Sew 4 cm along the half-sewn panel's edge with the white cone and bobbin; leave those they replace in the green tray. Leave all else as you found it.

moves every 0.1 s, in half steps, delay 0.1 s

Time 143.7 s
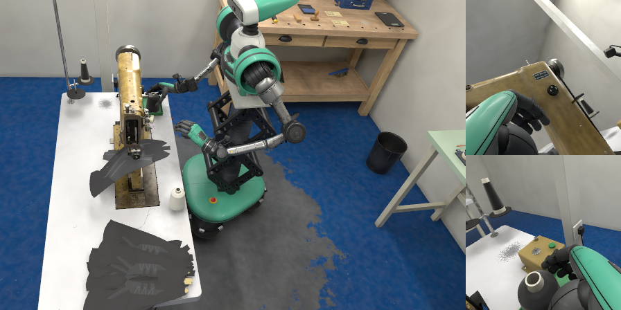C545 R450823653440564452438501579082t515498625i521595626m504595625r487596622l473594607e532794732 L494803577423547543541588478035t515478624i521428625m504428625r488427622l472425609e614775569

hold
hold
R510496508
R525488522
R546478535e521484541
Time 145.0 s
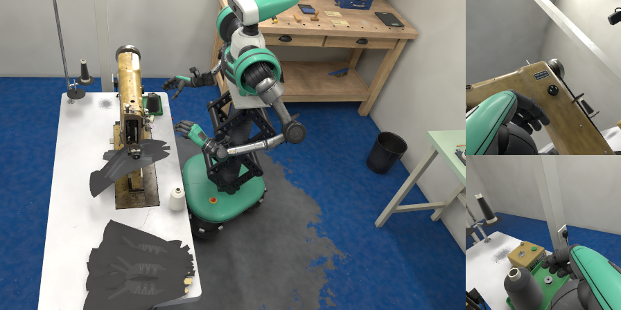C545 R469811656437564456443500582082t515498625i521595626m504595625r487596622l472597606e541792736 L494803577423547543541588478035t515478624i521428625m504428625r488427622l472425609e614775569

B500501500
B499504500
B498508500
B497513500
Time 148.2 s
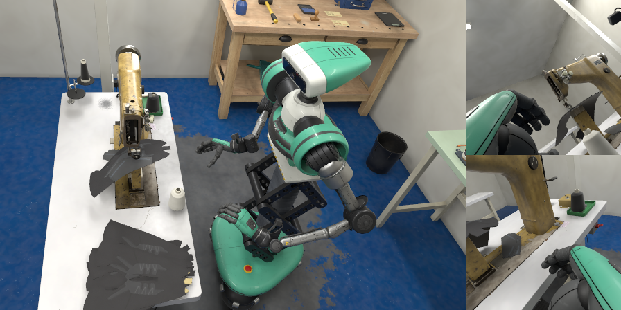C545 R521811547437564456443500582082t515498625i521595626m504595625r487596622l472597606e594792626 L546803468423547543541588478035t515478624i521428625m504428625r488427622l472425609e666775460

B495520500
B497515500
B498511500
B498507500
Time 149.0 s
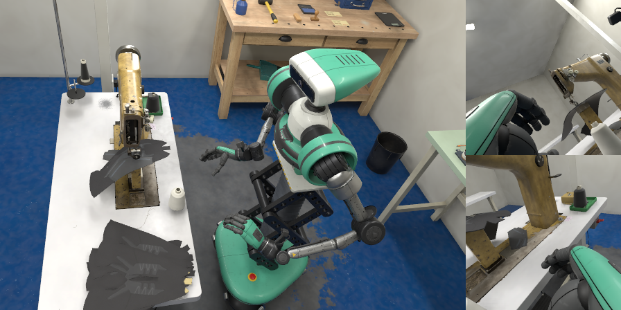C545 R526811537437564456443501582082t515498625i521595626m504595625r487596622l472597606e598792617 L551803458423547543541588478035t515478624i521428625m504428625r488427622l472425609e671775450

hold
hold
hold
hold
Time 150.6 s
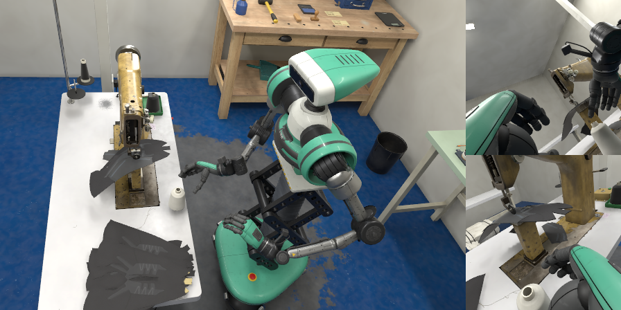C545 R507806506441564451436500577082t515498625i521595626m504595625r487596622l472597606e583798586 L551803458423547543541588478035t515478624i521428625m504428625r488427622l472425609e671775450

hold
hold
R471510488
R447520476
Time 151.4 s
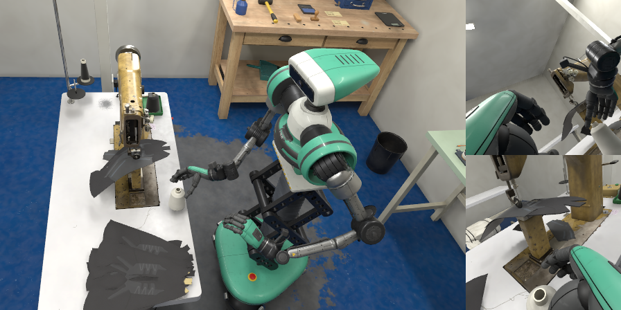C545 R499813503441564451436500577082t515498625i521595626m504595625r487596622l472597606e580798582 L550803458423547543541588478035t515478624i521428625m504428625r488427622l472425609e671775450

R495548496
R497546495
R498530497
hold
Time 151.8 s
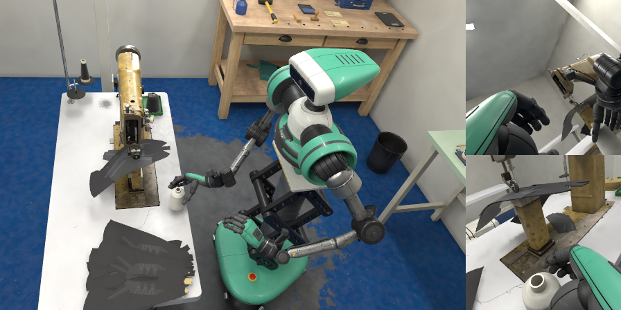C545 R498822502441564451436500577082t515498625i521595626m504595625r487596622l472597606e579798582 L551803459423547543541588478035t515478624i521428625m504428625r488427622l472425609e671775450

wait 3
R498500501t500502500i500499500m500497500r500498500l500498501
Rt500504500i500497500m500495500r500496500l500496502
Rt500504500m500495500
Rt500504500i500497500m500495500r500496500l501496502
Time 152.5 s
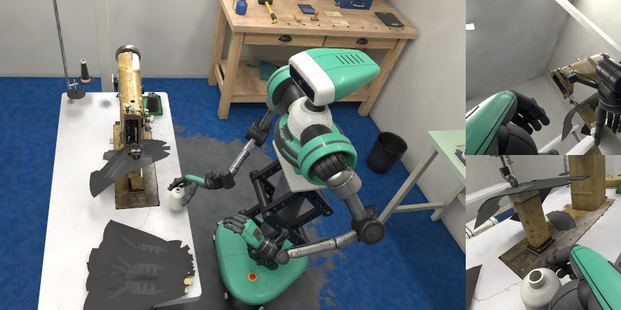C545 R497824502441564451436500577078t515500625i521594626m504593625r487594622l472595607e579798582 L551803458423547543541588478035t515478624i521428625m504428625r488427622l472425609e671775450

Rt500504500i500497500m500495500r500496500l501496501
Rt500504500i500497500m500495500r500496500l500496501
Rt500504500i500497500m500495500r500496500l500496500
Rt500504500i500497500m500495500r500496500l499499499
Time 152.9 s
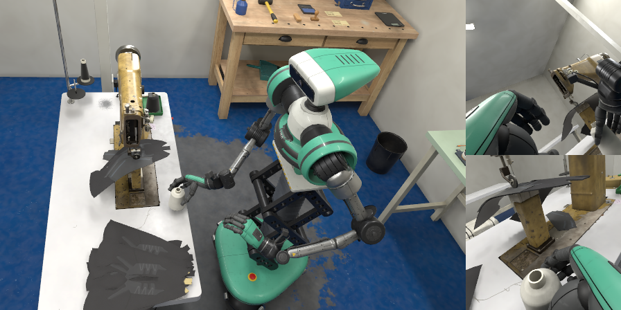C545 R497824502441564451436500577068t515505625i521590626m504586625r487589622l473587610e579798582 L551803459423547543541588478035t515478624i521428625m504428625r488427622l472425609e671775450

Rt500504500i500497500m500495500r500496500l499501499
Rt500504500i500497500m500499500r500496500l499503498
Rt500504500i500497500m500501500r500495500l499503498
Rt500504500i500497500r500495500l499503498
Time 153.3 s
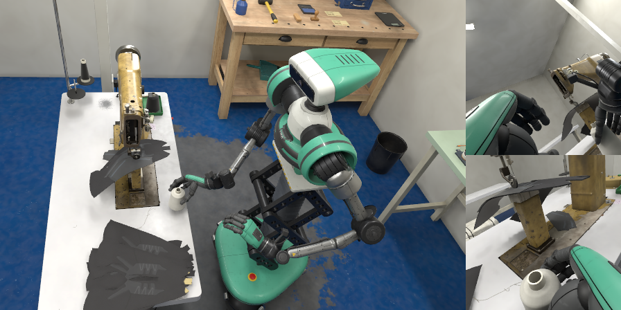C545 R497824502441564451436500577060t515509625i521586626m504582625r487584622l473582611e579798582 L551803459423547543541588478035t515478624i521428625m504428625r488427622l472425609e671775450

Rt500504500i500497500r500495500l499508498
Rt500499500i500496500r500500499
Ri500496500
Ri500496500
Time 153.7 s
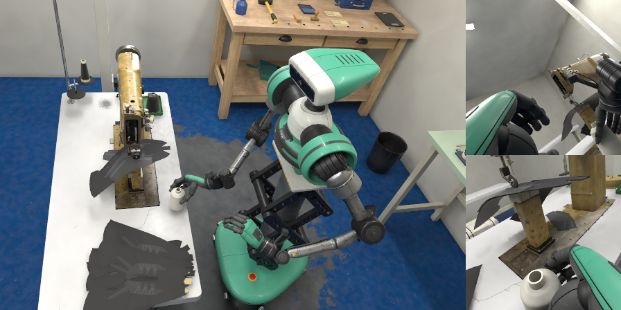C545 R497824502441564451436500577057t515511625i521583626m504584625r487582622l473588610e579798582 L551803459423547543541588478035t515478624i521428625m504428625r488427622l472425609e671775450

Ri500495500
Rt500505500i500498500m500499500
Rt500512499i500496499m500497500r500499500
Rt501518498i500493499m500495500r500498500
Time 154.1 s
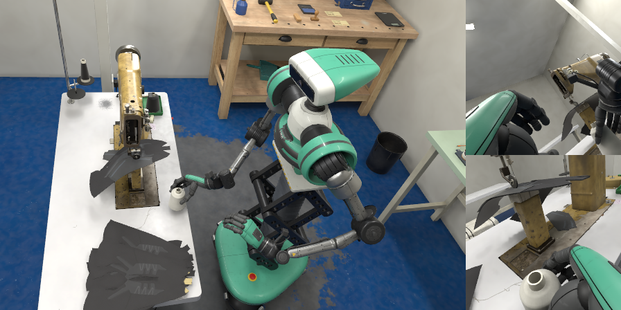C545 R497824502441564451436500577056t515510625i521579626m504584625r487582621l472590609e579798582 L551803459423547543541588478035t515478624i521428625m504428625r488427622l472425609e671775450

Rt501517498i500491499l500499500
Rt501517498i500489499m500494499r500497500
Ri499488499m500493499
Rl500499500
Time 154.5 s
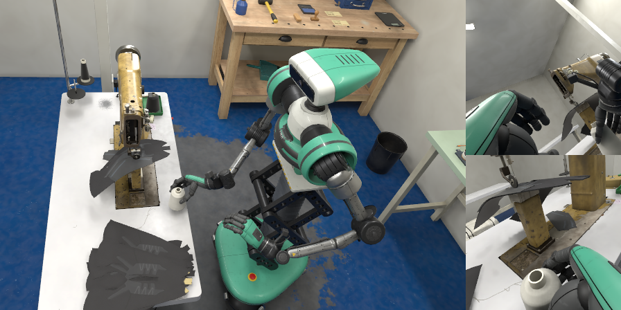C545 R498824502441564451436500577052t516514624i521580626m504582625r487582621l472589609e579798582 L551803458423547543541588478035t515478624i521428625m504428625r488427622l472425609e671775450

Ri499490498l500498501
R502496499t500518497r501497500
R502478499
R502456503i500490499m501495499l500501500
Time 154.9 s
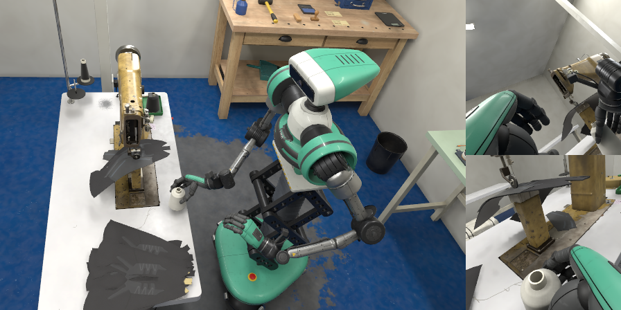C545 R498823502441564451436500577052t515513625i521579625m504581625r487581621l472588610e579798582 L551803459423547543541588478035t515478624i521428625m504428625r488427622l472425609e671775450

R512440519
R528434537e506502536
R540430553500498500500
R545426561
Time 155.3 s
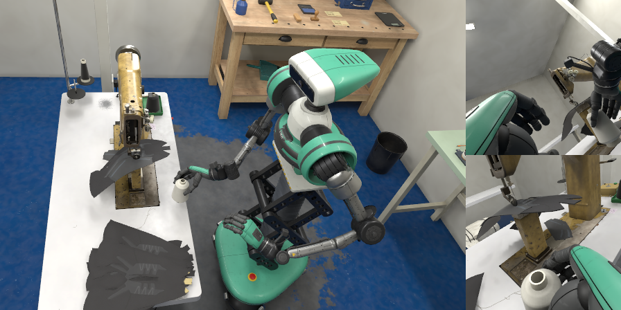C545 R501811506441564451436501577052t515513624i521579625m504582625r488581621l472588610e580798585 L551803458423547543541588478035t515478624i521428625m504428625r488427622l472425609e671775450

R549428566
R550426568
R550426568e517494553
R547432563e512492549
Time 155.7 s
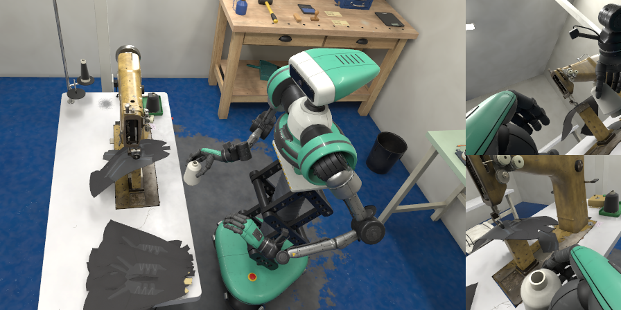C545 R512797520442564450435501576052t515513624i521579625m504582625r488581621l472588610e585798596 L551803459423547543541588478035t515478624i521428625m504428625r488427622l472425609e671775450

R530456540
hold
hold
hold
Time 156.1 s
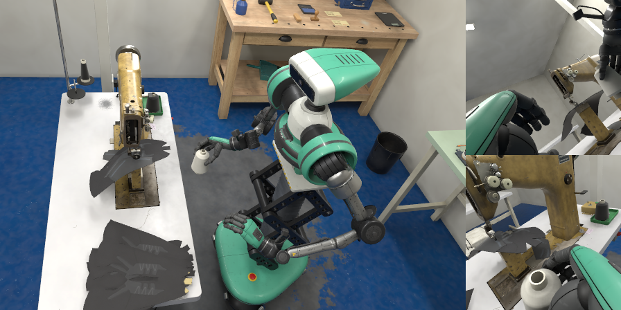C545 R517789526442564450435500576052t515513624i521579625m504582625r488581621l472588610e587797603 L551803459423547543541588478035t515478624i521428625m504428625r488427622l472425609e671775450

hold
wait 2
R503498501
hold
hold
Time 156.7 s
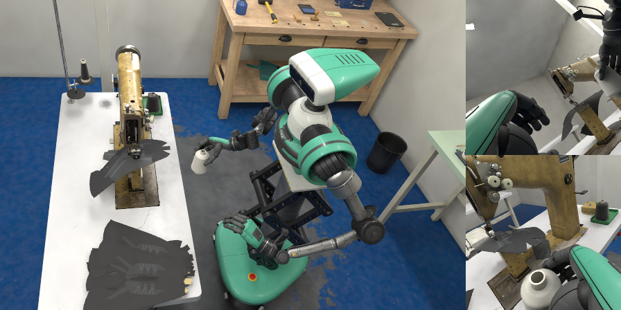C545 R517789526442564450435500576052t515513624i521579625m504582625r488581621l472588610e587797602 L551803459423547543541588478035t515478624i521428625m504428625r488427622l472425609e671775450

hold
B500498500
B501492500
B503483500
Rt502518498r500497500l500502499 B504474500
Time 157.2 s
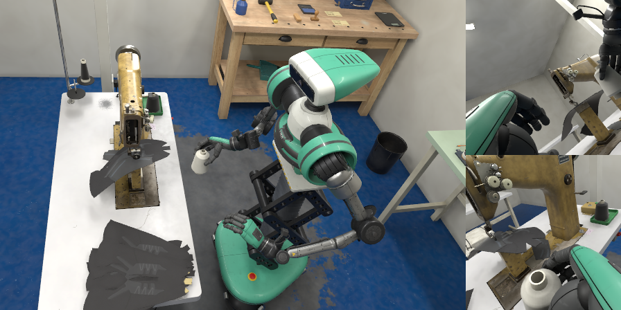C545 R517789527442564450435500576052t515513624i521579625m504582625r488581621l472588610e587797604 L550803459423547543541588478035t515478624i521428625m504428625r488427622l472425609e670775451

R495500508 B505465500
R497500507500498500500 B506457500
B508450500
B508444500
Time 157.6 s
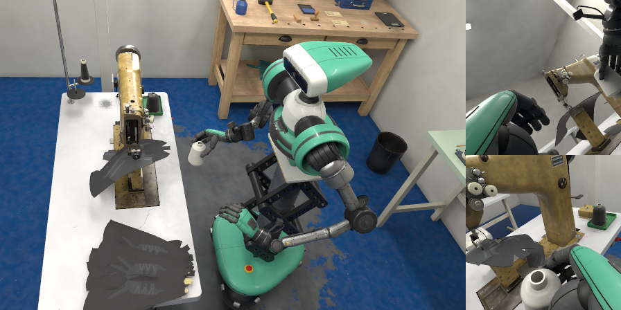C545 R512789540442564450435500576052t516513625i521579625m504582625r487581622l473587610e582797616 L545803472423547543541588478035t515478624i521428625m504428625r488427622l472425609e666775464

B509439501
B510435501
B510432500
B510430500
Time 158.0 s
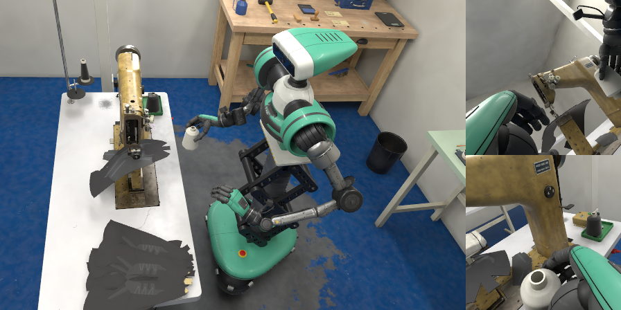C545 R503789562442564450435500576052t516513625i521579625m504582625r487581622l473586610e573797639 L537803495422547543541588478035t515478624i521428625m504428625r488427622l472425609e657775487

Rt500518497 B510430500
B510432501
B510435500
B509439500
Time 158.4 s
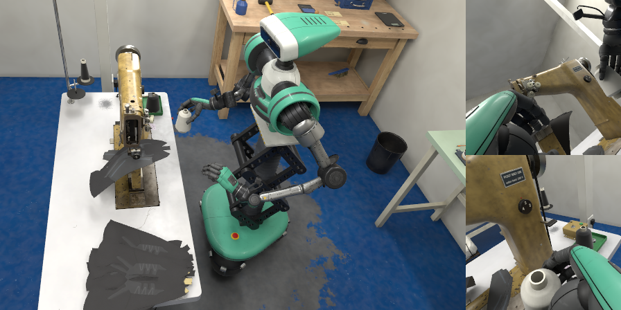C545 R493789589442564450435500576052t516513625i521579625m504582625r487581622l473586610e563797666 L526803522423547542541588478035t515478624i521428625m504428625r488427622l472425609e647775513

B508444500
B507450501
B507457500
B505464500
